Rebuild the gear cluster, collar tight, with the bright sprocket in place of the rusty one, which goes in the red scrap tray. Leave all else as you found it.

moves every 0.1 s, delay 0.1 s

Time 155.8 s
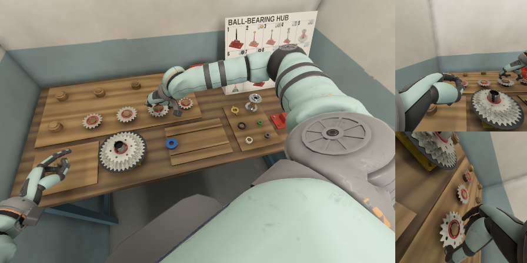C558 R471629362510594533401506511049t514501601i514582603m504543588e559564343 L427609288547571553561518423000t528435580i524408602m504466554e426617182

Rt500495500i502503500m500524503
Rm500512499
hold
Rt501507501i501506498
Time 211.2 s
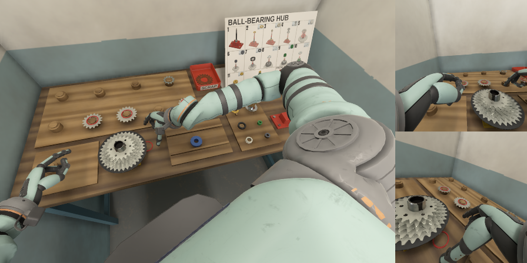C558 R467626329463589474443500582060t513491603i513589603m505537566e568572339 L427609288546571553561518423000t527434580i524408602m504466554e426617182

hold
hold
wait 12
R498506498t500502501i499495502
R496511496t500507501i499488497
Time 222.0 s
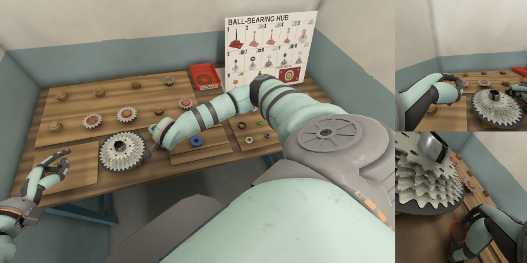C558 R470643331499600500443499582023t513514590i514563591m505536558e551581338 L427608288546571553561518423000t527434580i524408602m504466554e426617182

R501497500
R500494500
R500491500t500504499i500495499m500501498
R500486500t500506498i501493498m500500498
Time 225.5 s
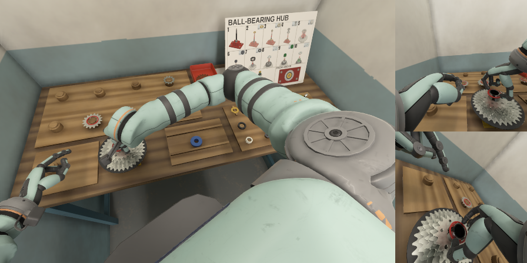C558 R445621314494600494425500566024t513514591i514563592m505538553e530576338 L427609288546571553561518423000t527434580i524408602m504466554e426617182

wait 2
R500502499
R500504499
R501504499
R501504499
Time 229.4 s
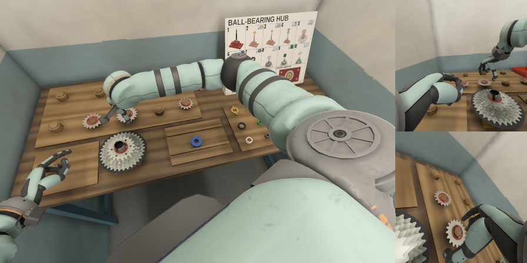C557 R440621345500600500429500571045t513500601i512579602m505536562e530570341 L427609288546571553561518423000t527434580i524408602m504466554e426617182

R497517521
R498512514
R499507508
R500503503
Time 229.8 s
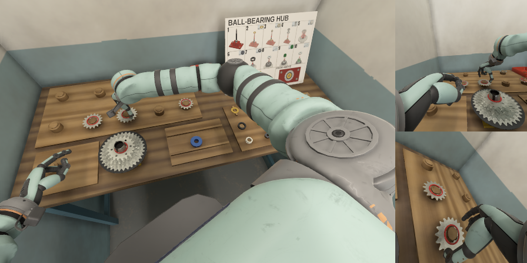C557 R438629355500600500429500570045t513500601i512579602m505536562e528572339 L427609288546571553561518423000t527434580i524408602m504466554e426617182

hold
hold
hold
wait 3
R501505498500499500500
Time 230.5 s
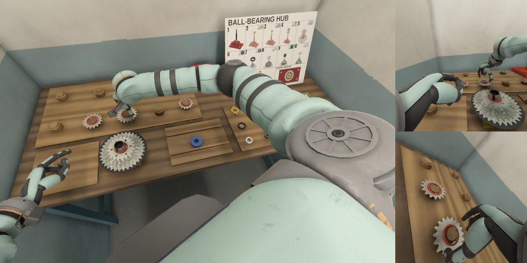C557 R438629356500600500429500570045t513500601i512579602m505536562e528573339 L427609288546571553561518423000t527434580i524408602m504466554e426617182

R500509497
R500508498500499500500
R501506499
R501505499
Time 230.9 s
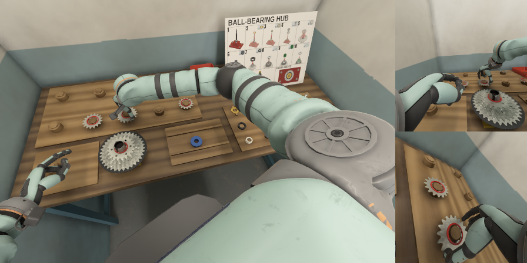C557 R438633356500600500428500569045t513500601i512579602m505536562e528574338 L427609288546571553561518423000t527434580i524408602m504466554e426617182

R501503499
Ri500499500
hold
R500502500t499500501
hold
Ri501498500
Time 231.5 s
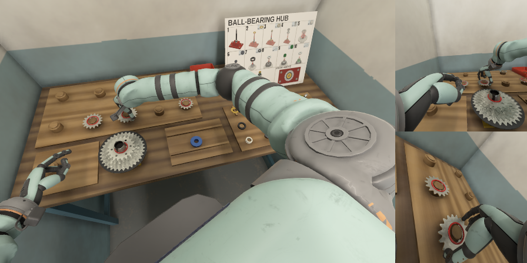C557 R437633356500600500428500569046t512500601i512579602m505536562e528575338 L427609289546571553561518423000t527434580i524408602m504466554e426617182

Rt499501500
hold
Rt498501500
Rt500502498i500496497
Rt500505494i500495494
R501501499i500495494
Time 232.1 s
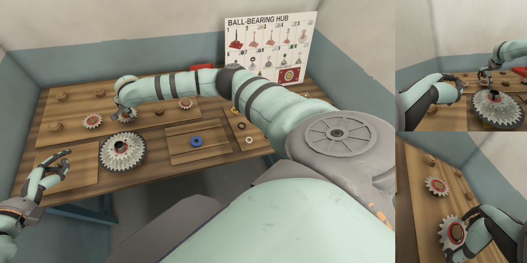C557 R438633356500600500428500569044t512500601i513577600m505536562e527575338 L427609289546571553561518423000t527434580i524408602m504466554e426617182

Rt501505494i500500501
Rt500503502i500495502
Rt500505503i500489502m500500498
Rt500508503i501484499m500500497
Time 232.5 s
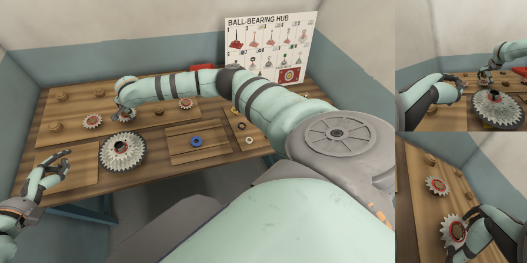C557 R438634356500600500428500569042t512502598i512577599m505536562e528575338 L427609288546571553561518423000t527434580i524408602m504466554e426617182

Rt501511501i501487499
Rm500500497
Rm500500497
hold
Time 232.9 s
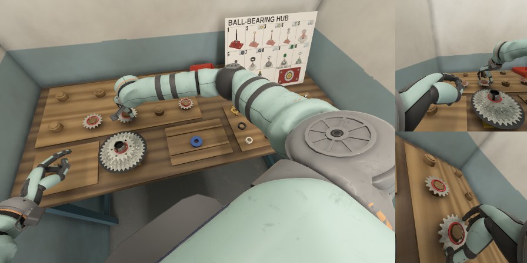C557 R438634356500600500428500569042t512502599i512577599m505537559e528575338 L427609288546571553561518423000t527434580i524408602m504466554e426617182

Rt500511499m500500497
hold
hold
R500499500499500500500m500500498
R500498500499500499500
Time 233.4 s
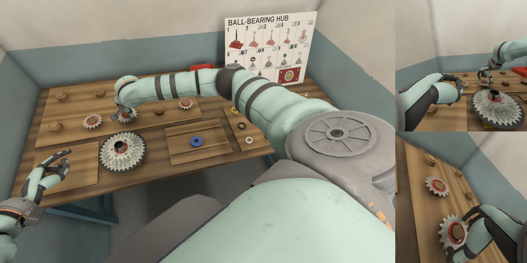C557 R438633356500600499428501569042t512503599i513577599m505537555e527575338 L427609288546571553561518423000t527434580i524408602m504466554e426617182

R500496499
R501494499m500501498
R501493499
R501492499
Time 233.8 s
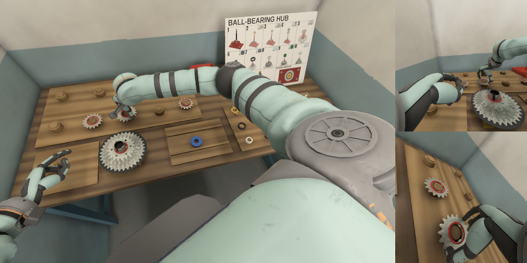C557 R438632356501600499428502569042t512503599i513577599m505537553e527574338 L427609288546571553561518423000t527434580i524408602m504466554e427617182

hold
R501498500
hold
hold
hold
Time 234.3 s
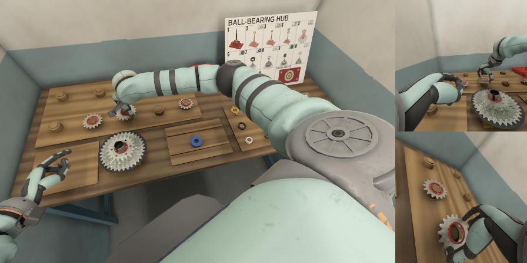C557 R438630356501600499428502569042t512503599i513577599m505538553e528573339 L427609288546571553561518423000t527434580i524408602m504466554e426617182

R502493491499501500500
R504485481e504492505
R505477471499501501500
R507472463499501501500
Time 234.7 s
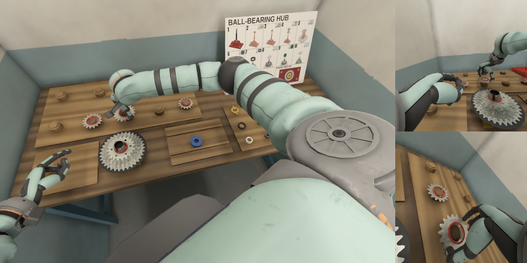C558 R439625350501600498429502570042t512503599i513577599m505538553e529571340 L427609288546571553561518423000t527434580i524408602m504466554e426617182

R508471457499501501500
R509475453499501501500
R509485450
R509494451
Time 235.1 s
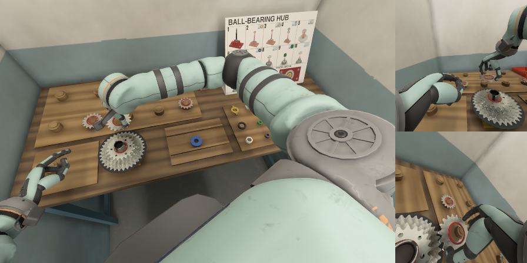C558 R442614331498600497430501571042t512503599i513577599m505538552e530568341 L427608288546571553561518423000t527434580i524408602m504466554e426617182

R508500457
R506503466
R504508479
R502511491e498504497
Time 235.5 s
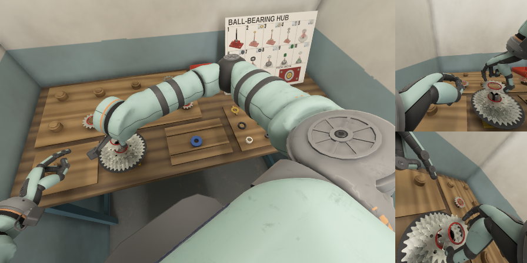C558 R445614315499600497430501571042t512503599i513577599m505538553e526570340 L427608288546571553561518423000t527434580i524408602m504466554e426617182

R501508497
hold
R501500499499499500500
hold
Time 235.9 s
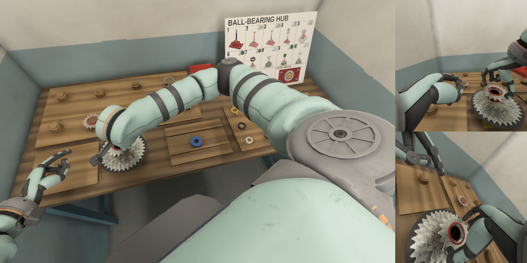C557 R445617314499600496430502571042t512503599i513577599m505538553e525571339 L427609289546571553561518423000t527434580i524408602m504466554e426617182

R501500500500500500500
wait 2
R500500500
R500501500
hold
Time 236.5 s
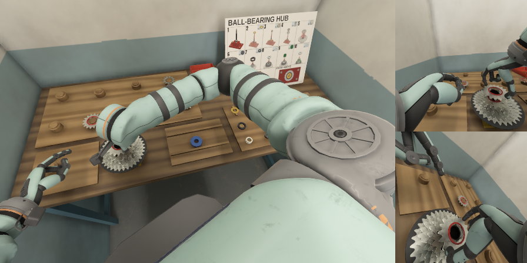C557 R445617314499600496429502571042t512503599i513577599m505538553e526571339 L427609289546571553561518423000t527434580i524408602m504466554e426617182

R501501500
R501501500
R500502499
hold
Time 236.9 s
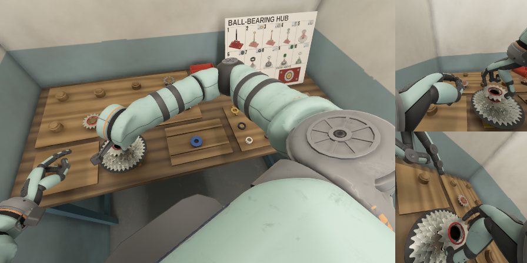C557 R445618314499600496429502571042t512503599i513577599m505538553e526572339 L427609289546571553561518423000t527434580i524408602m504466554e426617182

R501501499
hold
hold
hold
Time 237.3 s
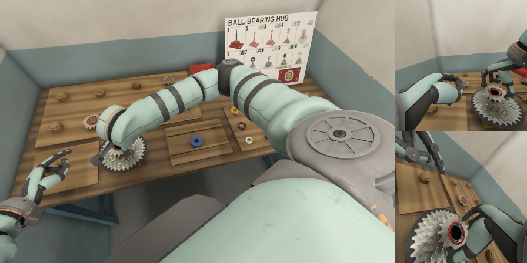C557 R445618314499600496429502571042t512503599i513577599m505538553e526572339 L427609289546571553561518423000t527434580i524408602m504466554e426617182

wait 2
R501501500
R501502499500501500500
R501503499
R500505499
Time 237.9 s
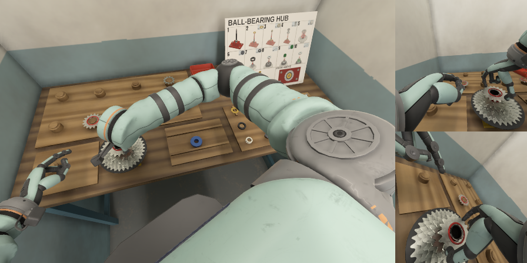C557 R445619314499600496430502571042t512503599i513577599m505538553e526572339 L427609289546571553561518423000t527434580i524408602m504466554e426617182

R500505500
R501505500
R501505499
R501505499
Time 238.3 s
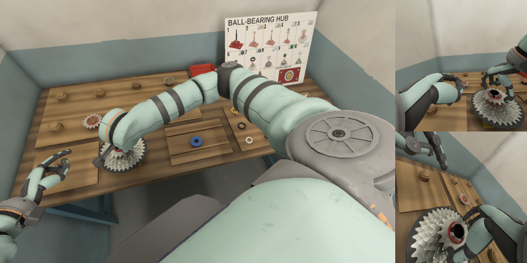C557 R445621314499600496430502571042t512503599i513577599m505538553e526573338 L427609289546571553561518423000t527434580i524408602m504466554e426617182

hold
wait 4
Rt500505500i501494500
Rt499500500i500500499
Rt500499501i500501501
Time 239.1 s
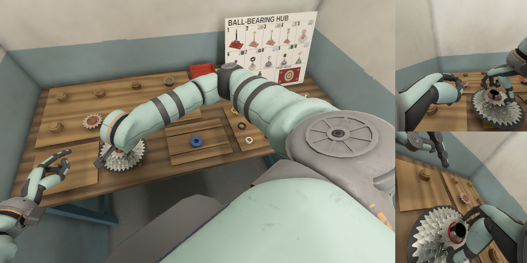C557 R445622314499600496430502571042t512503599i513577599m505538553e526574338 L427609289546571553561518423000t527434580i524408602m504466554e426617182

Rt500499502i499502503
Rt501497504i500504505m500500501
Rt501497503i500503504m500499505
hold
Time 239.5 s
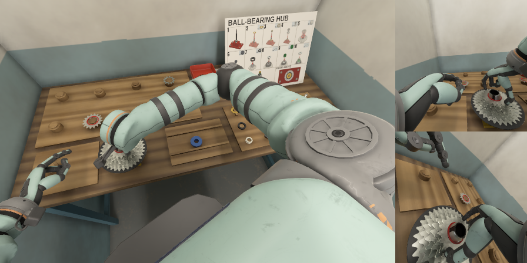C557 R445622314499600496430502571045t512501601i512580601m505538553e526574338 L427609289546571553561518423000t527434580i524408602m504466554e426617182

Ri500499502m500500505
Rt500499501m500500503
hold
R500495499
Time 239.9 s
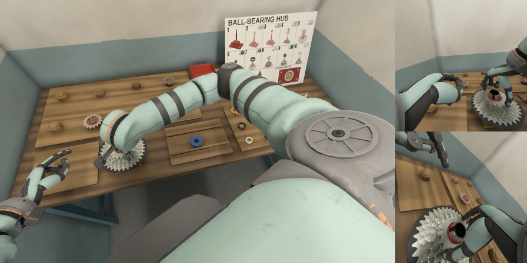C557 R445622314499600496430502571048t513499604i512582604m505537559e526574338 L427609289546571553561518423000t527434580i524408602m504466554e426617182

R500484499
R493480506501496500500
R480484517502490500500m500500502
R470492526502486500500
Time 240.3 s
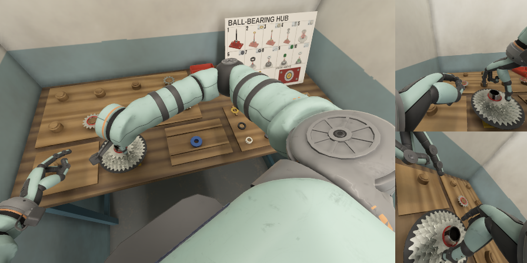C557 R444617315499600497428502570048t512498604i512581605m505537559e525571339 L427609289546571553561518423000t527434580i524408602m504466554e426617182

R465498530502483500500m500500503
R463506532502485500500
R464514532502492501500
R466519530
